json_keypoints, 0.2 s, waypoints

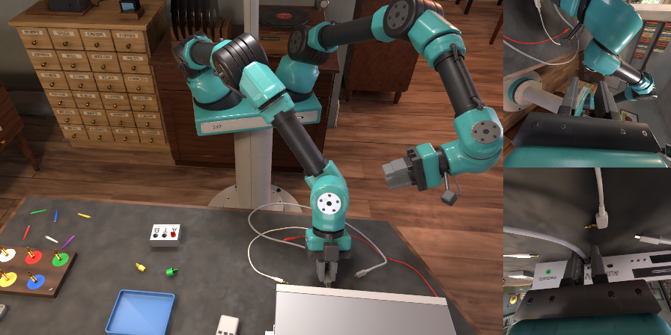R 836 24 30, 46 -8 -88, 16 99 0, 14. L 708 202 195, -16 -91 -39, -20 -36 91, 28. Camera 1267 -226 805, -72 12 -68, 17 98 -1
{"right": {"points": [780.1, 33.2, 136.3, 832.7, 7.0, 30.2, 838.3, 40.9, 30.2]}, "left": {"points": [727.6, 311.1, 242.1, 703.5, 193.8, 216.8, 713.1, 211.2, 173.0]}}

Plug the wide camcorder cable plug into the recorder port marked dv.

{"right": {"points": [782.7, 39.1, 132.7, 838.5, 15.5, 28.6, 843.3, 34.9, 28.7]}, "left": {"points": [728.2, 310.2, 241.7, 704.1, 192.9, 216.3, 714.0, 210.3, 172.5]}}
